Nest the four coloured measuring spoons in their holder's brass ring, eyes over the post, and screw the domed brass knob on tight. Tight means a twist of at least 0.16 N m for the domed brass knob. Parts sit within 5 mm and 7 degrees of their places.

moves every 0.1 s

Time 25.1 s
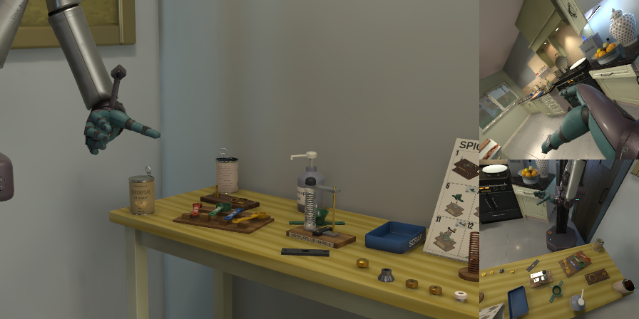C511 R449554579572516433435483426096t515488623i521606624m504606625r487607622l472604602e398472633

R499500499
Rm500498500
Ri498500500m500481499r500489501l500498501
Ri496500500m500456485r500458494l502476507
Ri495500500m502444462r502436467l506446496
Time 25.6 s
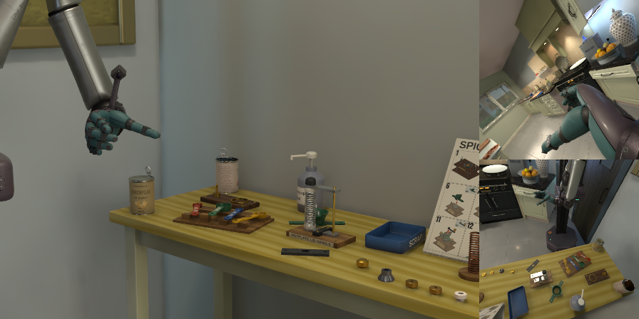C511 R449554579572516433435483426087t515488623i518605624m504574618r487579621l473591608e398472633

Rm502457456r503448447l507438468
Ri498500500m502481467r502476454l504461454
Rr501496475l502487462
Rm500499494r500500493l500501483
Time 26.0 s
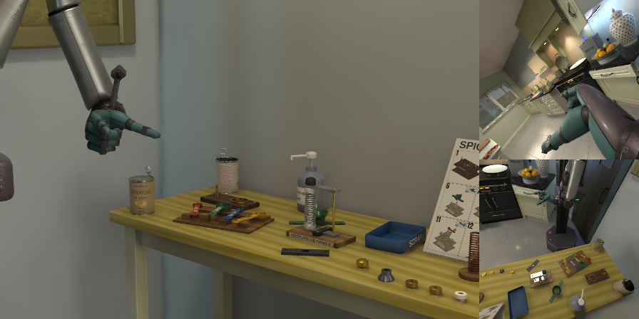C511 R449554579572516433435483426072t515488623i516605624m506544578r490540569l478539563e398472633

Rm500500496
Rr500500498 B503499500
Rl501500499 B510496500
B521491500
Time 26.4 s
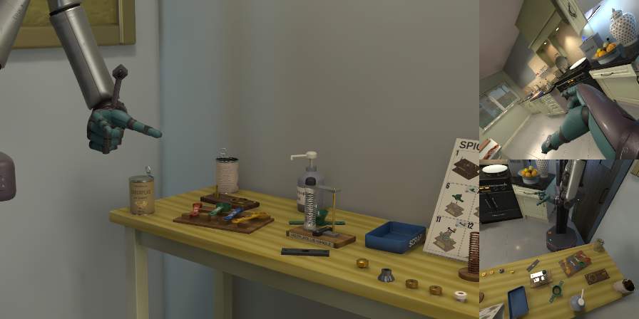C511 R451554580572516433435484426072t515488623i516605624m506544575r490540566l479539560e400472634

B532486500
B542482500
B550478500
B556476501
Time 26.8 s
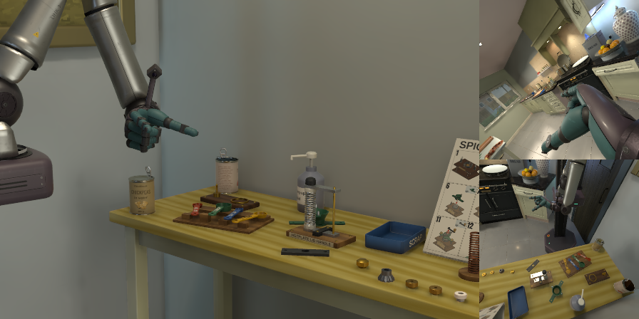C511 R470554584572516433435483426072t515488623i516605624m506544575r490540566l479539560e417472638

R501500499 B561474501
B563473500
B564472500
B563473500
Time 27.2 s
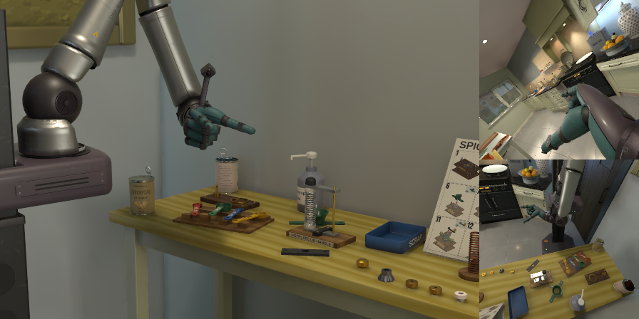C511 R498554592572516433435483426072t515488623i516605624m506544575r490540566l479539560e444472645

B560474501
B555476500
B548479500
B540483500
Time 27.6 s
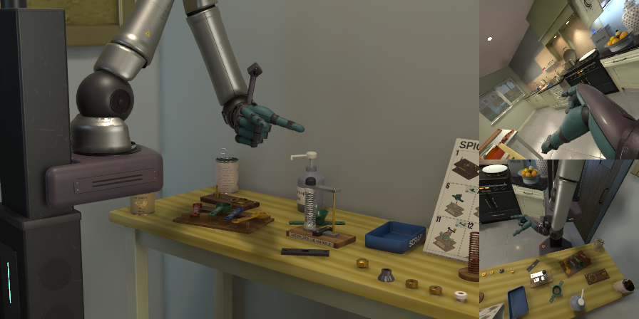C511 R522554598572516433435483426072t515488623i516605624m506544575r490540566l479539560e468472651

B531487501
B520491500
B509496500
hold
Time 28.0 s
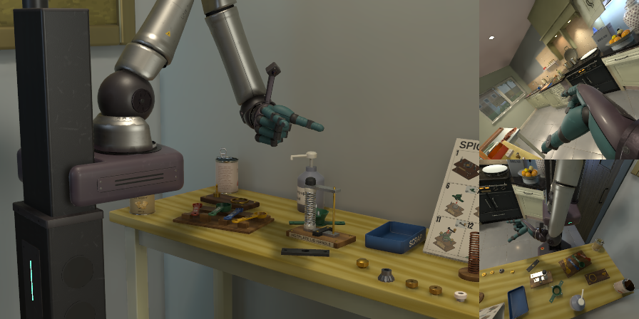C511 R530554600572516433435483426072t515488623i516605624m506544575r490540566l479539560e478472654

hold
hold
hold
hold
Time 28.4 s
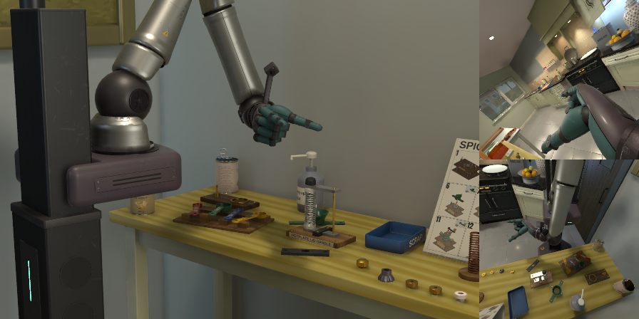C511 R529554600572516433435483426072t515488623i516605624m506544575r490540566l479539560e478472654

hold
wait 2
R499500498
R497501495
R494502491
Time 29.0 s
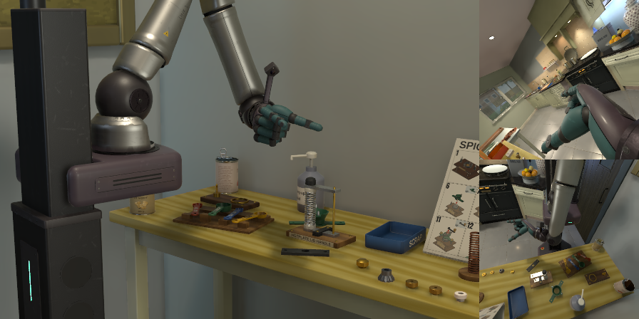C511 R529554600572516433435483426072t515488623i516605624m506544575r490540566l479539560e478472654

R489504486500499500500
R486505481
R481506477500498501500e500501501
R478507473e500500502
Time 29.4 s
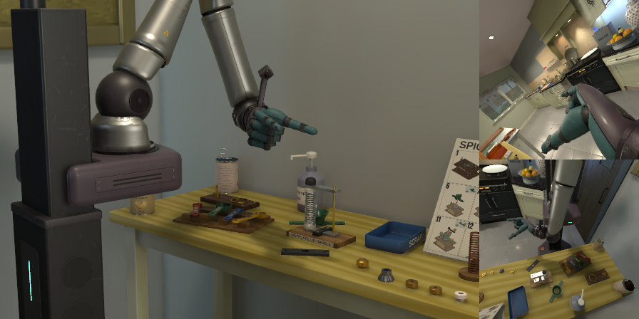C511 R525556595573516434436483425072t515488623i516605624m506544575r490540566l479539560e479472653

R475508470501497503500e499501502
R477510470502494505500
R487512476503489508500
R502515488504483510500
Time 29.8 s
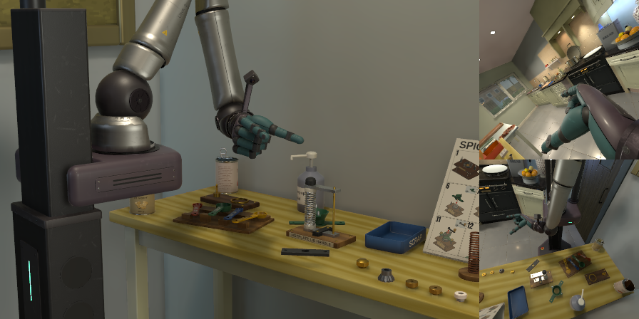C511 R519559586576520438441481421072t515488623i516605624m506544575r490540566l479539560e479472654

R517517501504479512500
R528518513504475514500
R535520523503472516500
R537521530502469518500
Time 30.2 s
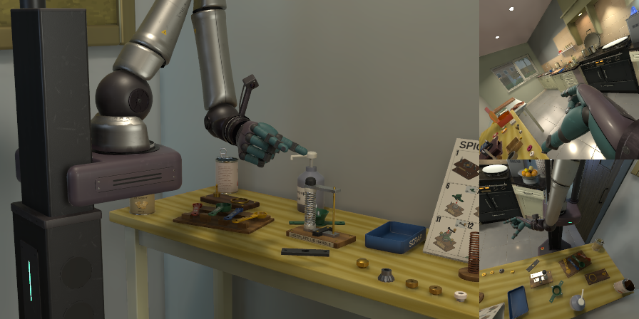C511 R526565589585534460465478409072t515488623i516605624m506544575r490540566l479539560e479472652

R537523537501467519500
R533525542500466520500
R528527547499464521500
R522530550497463523500e497498497
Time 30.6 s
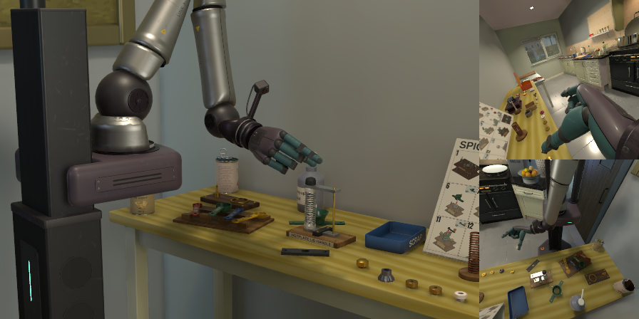C511 R537573603585552490504476403072t515488623i516605624m506544575r490540566l479539560e479471651

R515531553496462524500e497497497
R507532555494460524500e497497497
R500531556491458523500
R494529557487455522500
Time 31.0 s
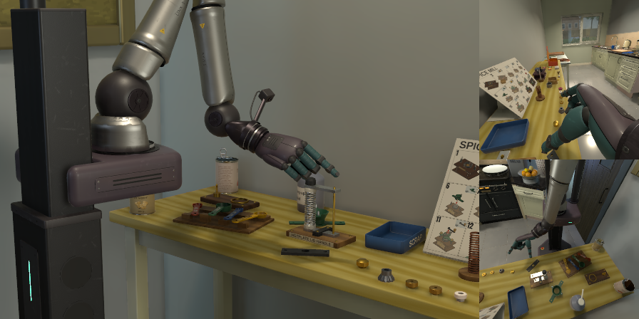C511 R541584621567572519549477416072t515488623i516605624m506544575r490540566l479539560e478471651

R489526558484452520500
R485523559481449517500
R481521558479447513500
R477519556478445509500
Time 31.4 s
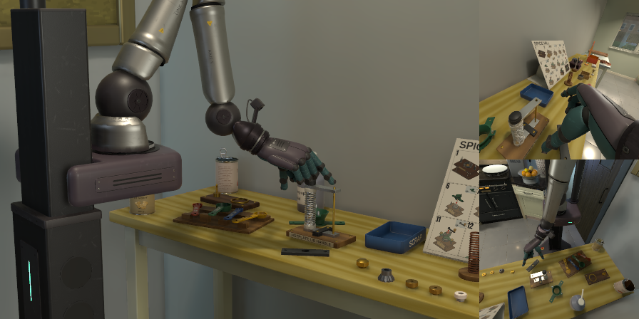C511 R536593639537588531587479456072t515488623i516605624m506544575r490540566l479539560e478470649

R473517554478443506500
R471513552477440501500e501498494
R470509552478437496500e501498493
R470504552480435490500e502498494
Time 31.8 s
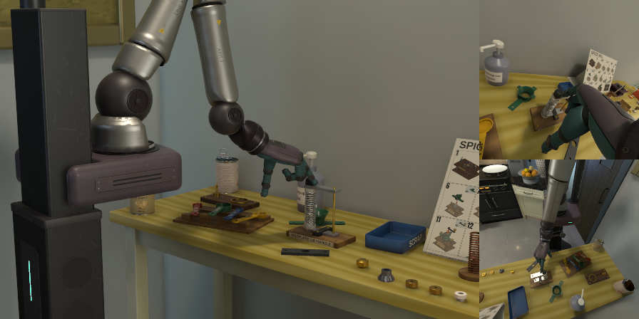C511 R528598654516596523596480519075t515488623i509611620m506544575r490540566l479539560e478469648

R466502558482431486500e502499496
R464500554484431481500i503491504e502500498
R464497548488433479500i500498501e502500497
R464495541491435477500e502500497
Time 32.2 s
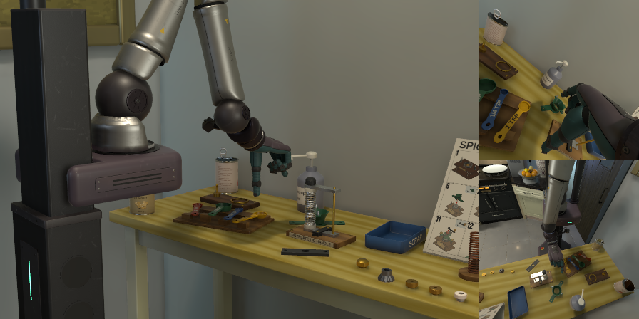C511 R517598672518597516554477581071t515488623i516605624m506544575r490540566l479539560e478469647

R462494536494438477500e502500498
R462494530497441477500e502500498
R462494526499444478500e502500498
R464494520501447479500e502501498
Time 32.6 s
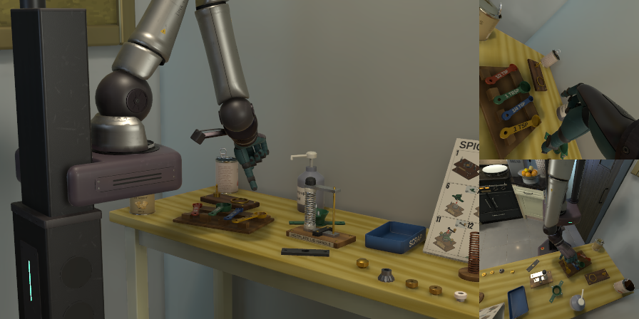C511 R506597682528593525488478597072t515488623i515605624m506544575r490540566l479539560e478469647

R465494516503450480500e502501498
R467494511504454482500e502501499
R470495508505458484500e502501499
R472495505505462486500e501500499
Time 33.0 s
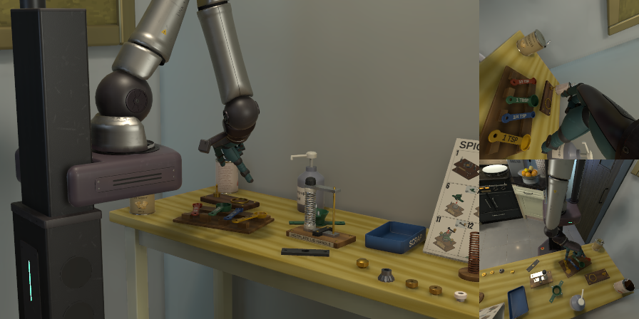C511 R496595688530586542438483577072t515488623i515605624m506544575r490540566l479539560e478469646

R475496502505466488500
R478496500505470489500
R481497499505475491500
R484498498504479493500
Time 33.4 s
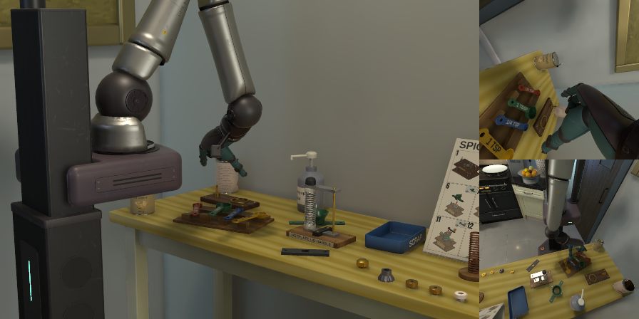C511 R489593689523580556414490550072t515488623i515605624m506544575r490540566l479539560e478469646

R487498498503483494500
R490498498503487496500
R494498498502492497500
hold
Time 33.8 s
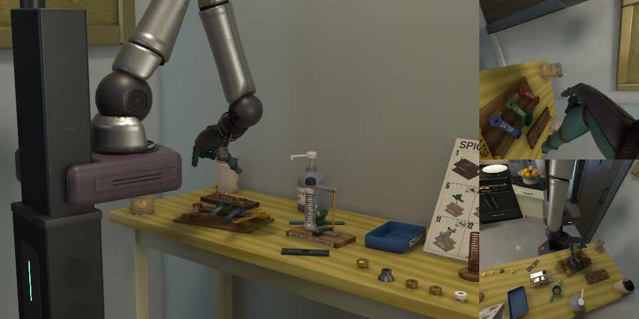C511 R485593689518577562407493536072t515488623i515605624m506544575r490540566l479539560e478469646

hold
R499500499
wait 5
R499499498
hold
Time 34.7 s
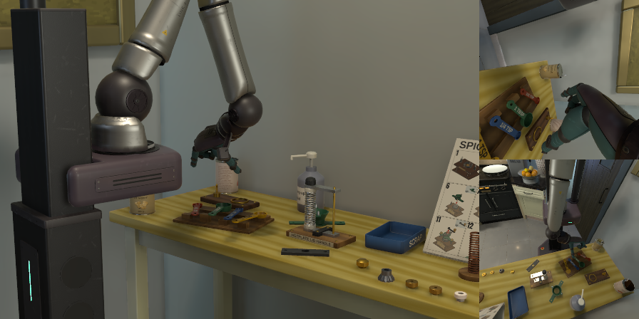C511 R485593689518576562406494535072t515488623i515605624m506544575r490540566l479539560e478469646

hold
hold
R500504501500499500500t500504501i500496501
R502511504t500512501i500489501
R504520508t500511501i500487501
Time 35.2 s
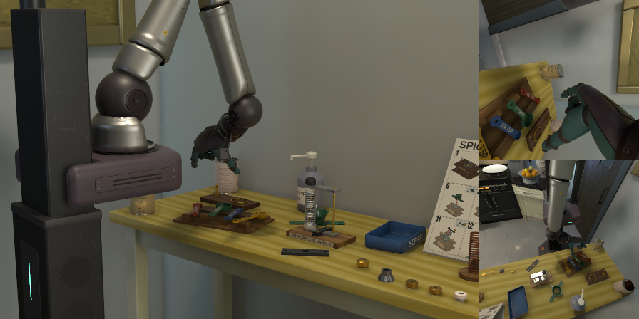C511 R485594689517576562406494534065t515492624i515600625m506544575r490540566l479539560e479470647

R505527511501499500500t500513500i500487500
R504525510t500512500i500487500
R503522508t500513500i500487500
R503523505t500514500i500487500
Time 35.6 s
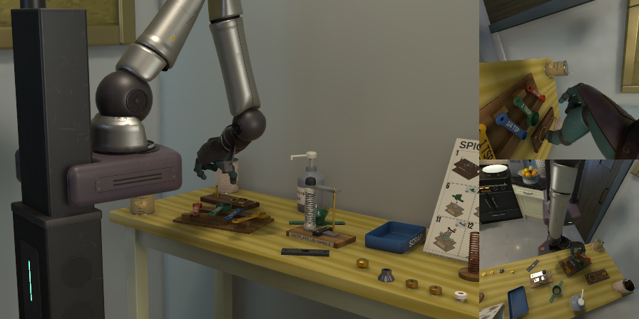C511 R486602693517576563406493533040t515508624i515583625m506544575r490540566l479539560e486476652

R502528504t500512500i500488500
R502529503t500510500i500489500
R501526502t500509500i500496500
R500517500t500507500i500496500
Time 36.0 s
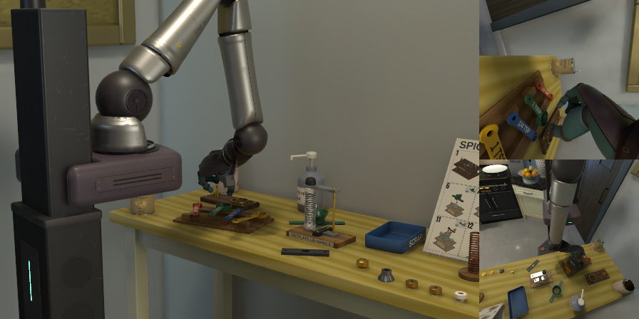C511 R487610694517576563406493533021t515521624i515570625m506544575r490540566l479539560e493484657

Rt501507498i501490498m500500499r500500499l500500499
Rt500502500i500497500m500500499r500501500
Rt501511497i501489497m500500499r500501499l500500499
Rt499499501i499503501m500500501r500500501
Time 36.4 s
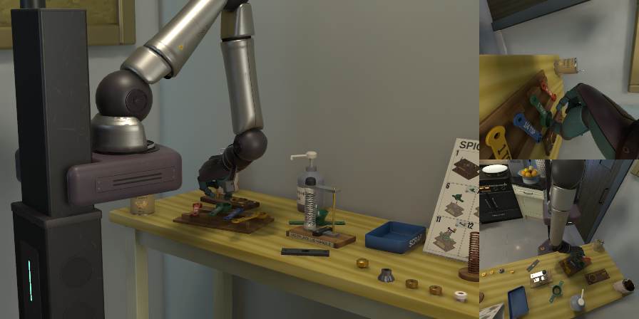C511 R487613694517576563406493533011t516528624i516565624m506544574r490540566l479539559e494486657

Rt500507498i500492498m500500499r500500499l500500499
Rt499494502i499506502m500500501r500500501l500500501
hold
hold
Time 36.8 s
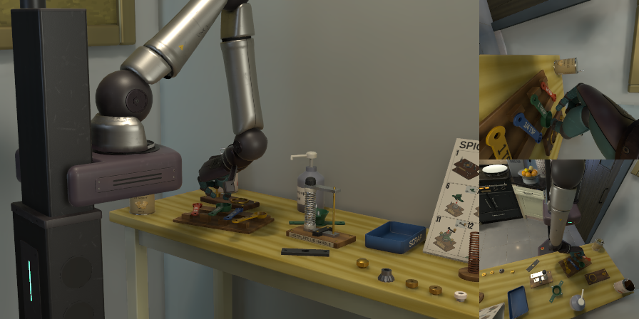C511 R487613694517576563406493533011t515528624i515565625m506544574r490540566l478539560e494486657

Rt500498500
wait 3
R500504500500499500500
R500509500
R500515500
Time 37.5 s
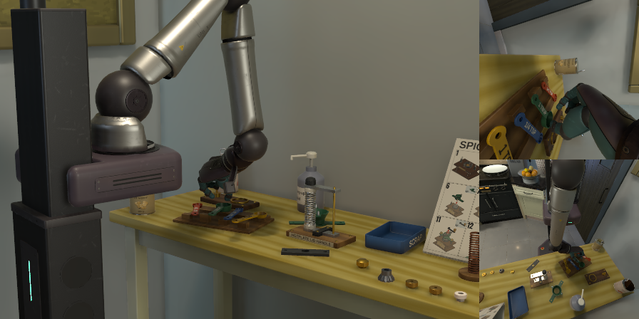C511 R487614694516576563406493533014t515526624i515567626m506544575r490540567l478539560e495487658

R500517500
R500517499
R500514499
R499510499
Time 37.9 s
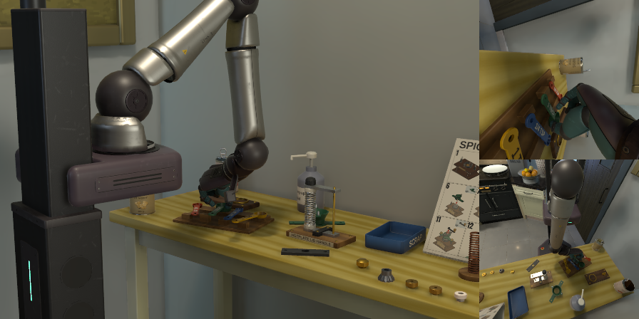C511 R487619694516576563406493532014t515526624i515567626m506544575r490540567l478539560e498492660

hold
hold
hold
R500499499
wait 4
Rt500505500i500494500
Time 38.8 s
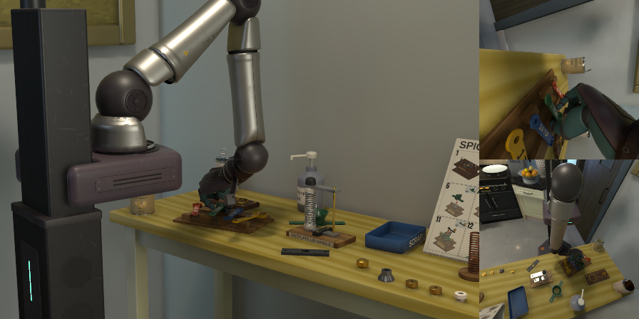C511 R487620694516576563406493533014t515526624i515567626m506544575r490540567l478539560e499493660

hold
Ri500494500
Rt500504500i500494500
Rt500503500i501494500
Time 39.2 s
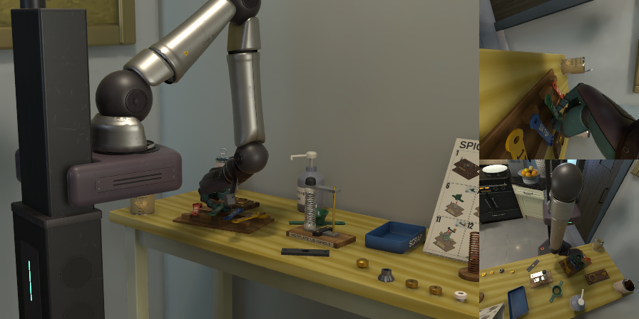C511 R487620694516576563406493533006t515531624i515561626m506544575r490540567l478539560e499493660

Rt500504500i501494500
Rt500501500i500497499
Rt501506498i501493497m500500498r500500498l501500498
Rt501508498i501492497m500500497r500500497
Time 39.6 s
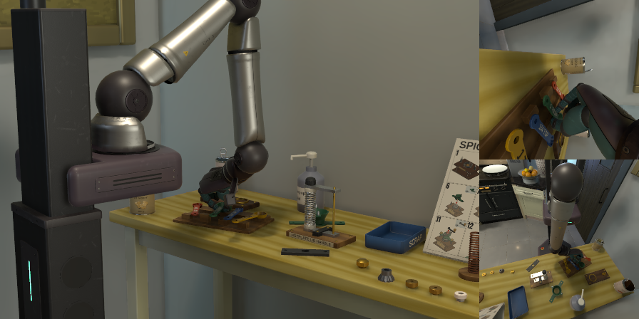C511 R487620694516576563406493533004t515531625i516558626m506544574r490540566l479539560e499493660

Rt501509497i501492497l501500497
R499496500i501492498m500500497r500500497
R499491500500501500500m500500497r500500497l500500497
R499484503500505500500m500500497r500500497
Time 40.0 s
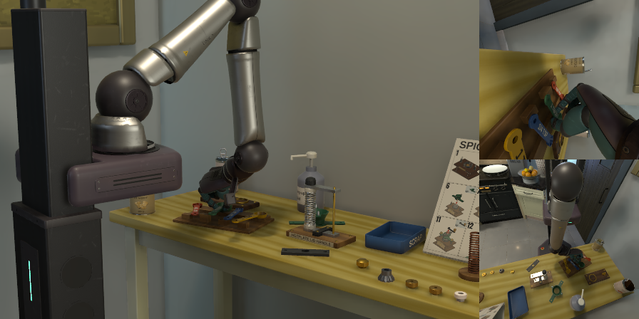C511 R487619694516576563406493533003t515533624i516557626m506544570r490540563l479539556e499492660

R500479507500511500500
R500478512500518500500t501507498m500500497r500500497l500501498
R500482515500522500500
R500487516500525500500
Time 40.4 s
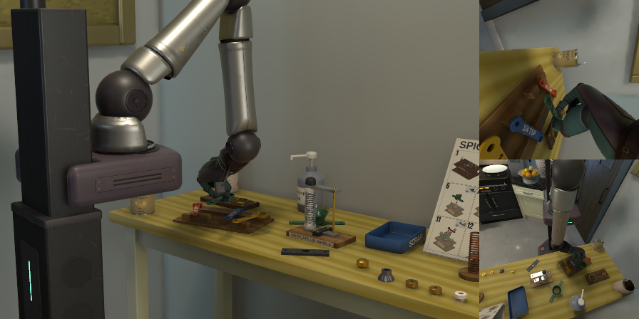C511 R487613697526576559412493547003t515532624i516557626m506544567r490540559l479540554e494486658

R500490517500525500500m500500497r500501498l500501498
R501492517500526500500
R500492517500525500500
R500493517500526500500r499502499
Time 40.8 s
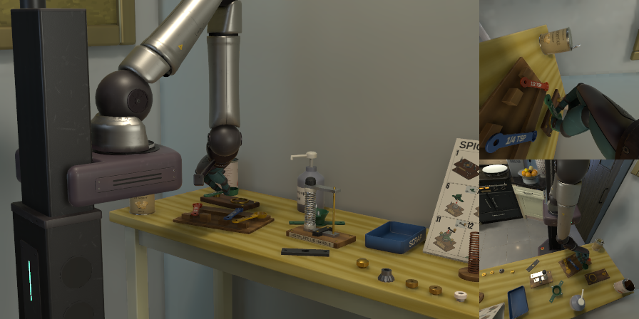C511 R488611703541576550428493569003t515532624i516557626m506544565r490541558l478541552e490483659

R501493517500526499500
R501493517500526499500
R501493517500526499500
R501493517501526500500
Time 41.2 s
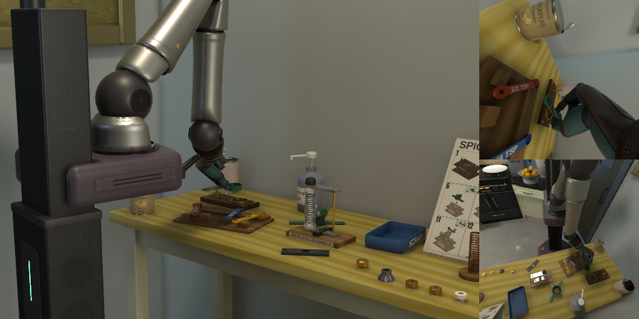C511 R489609708553576537449494586003t515532624i516557626m506544565r490543557l478541552e483481664

R501492518501526500500
R502492518501526500500
R502492518500526500500
R502492518500526500500
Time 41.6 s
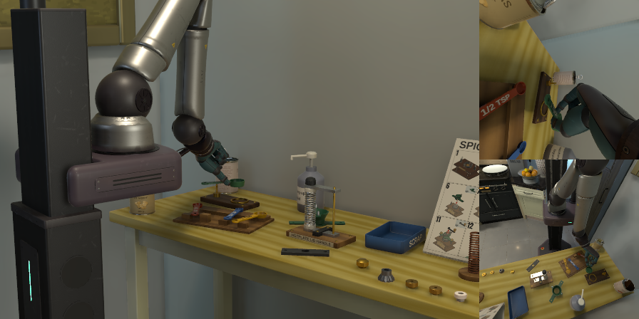C511 R490607714561576522475493596003t515532624i516557626m506544565r490543557l478541552e474480669

R502492518500526500500
R502492518500526500500e470497512
R502492518500526500500e471499511
R502492518500526500500e473500511
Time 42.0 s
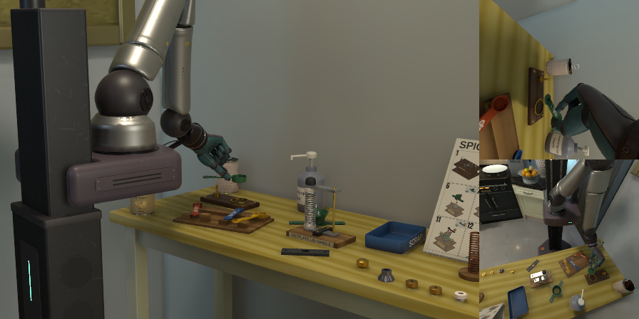C511 R491604719565576504502493600003t515532624i516557626m506544565r490543557l478541552e464478673

R502493518500526500500
R502493518500526500500
R502494518500526500500
R502495518501526500500
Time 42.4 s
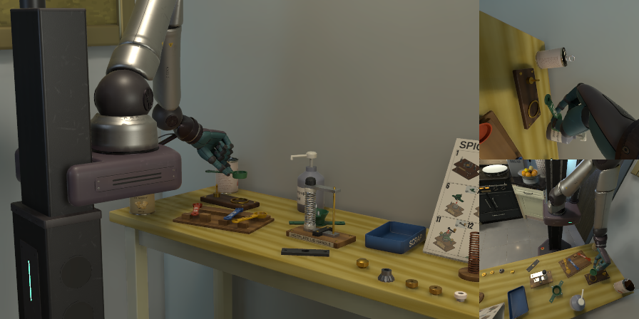C511 R492602725563576486529493595003t515532624i516557626m506544565r490543557l478541552e457479676

R503496518500526500500
R503500518500526500500
R503505518500526500500
R502514515500523500500
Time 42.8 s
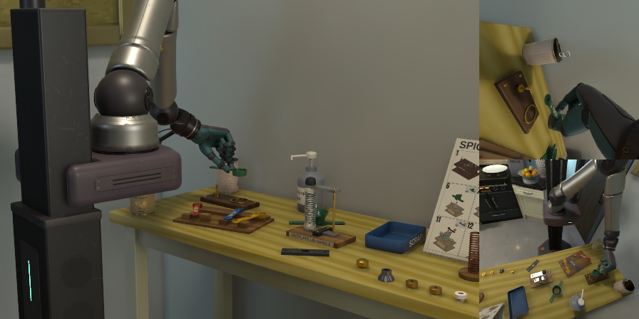C511 R493602730557576469554493584003t515532624i516557626m506544565r490543557l478541552e454484681

R502524512500519500500
R502529507500513500500
R501528503
R500521500
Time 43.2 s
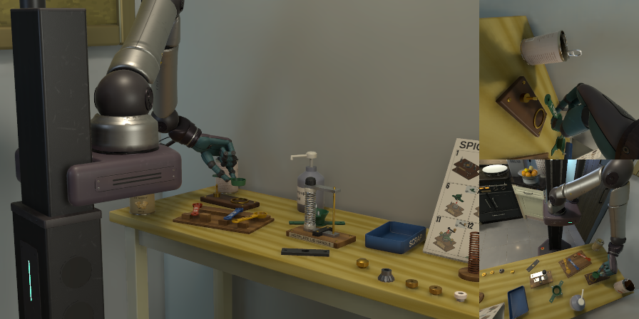C511 R494610733551576460568493573003t515532624i516557626m506544565r490543557l478541552e455493689

hold
hold
hold
hold
hold
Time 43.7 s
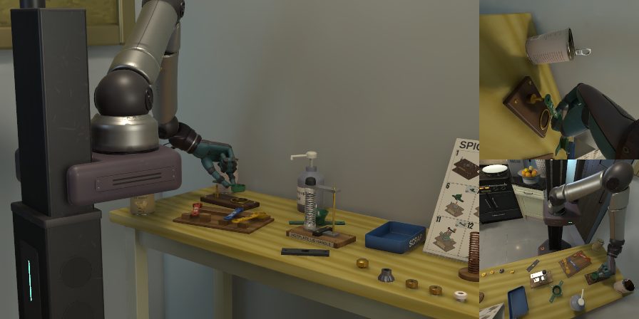C511 R493613733551576460568493573003t515532624i516557626m506544565r490543557l478541552e455496691

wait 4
R502500499501498500500
R503501499502496500500
hold
R501501499
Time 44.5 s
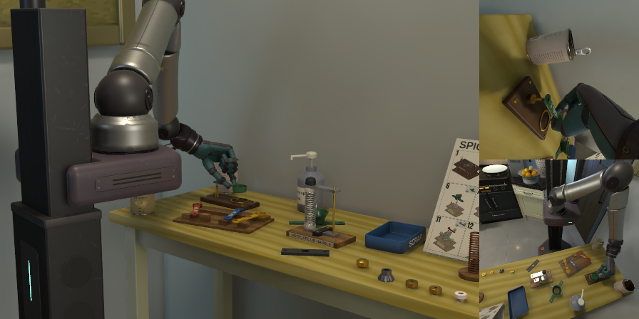C511 R494614733552577462566492575003t515532624i516557626m506544565r490543557l478541552e455495690

R500505499501499500500
R500509498
R500512498
R500511498
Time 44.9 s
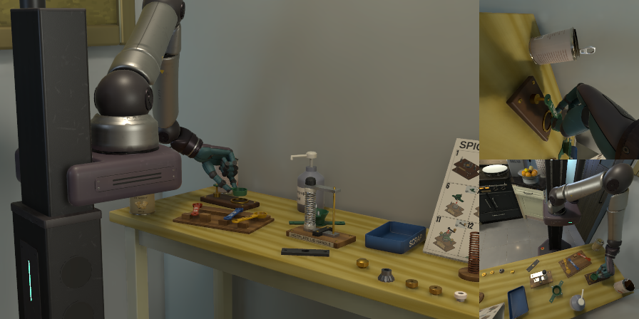C511 R494616733552577463566491575003t515532624i516557626m506544565r490543557l478541552e455497691

R500508499
R500504499
hold
hold
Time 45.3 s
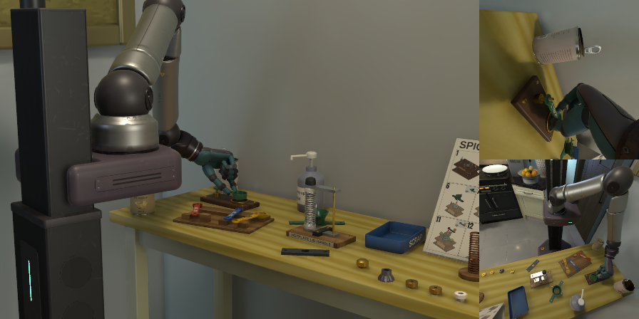C511 R494618733552577463566491575003t515532624i516557626m506544565r490543557l478541552e455499692

hold
hold
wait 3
R500500499
R500501499
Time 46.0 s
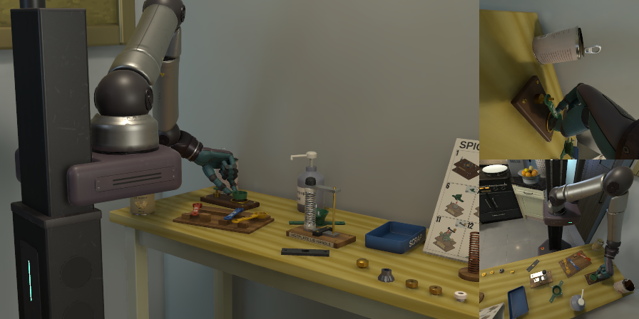C511 R494618733552577463566491575003t515532624i516557626m506544565r490543557l478541552e455499693

R500505499
R500508499
R499508499
hold
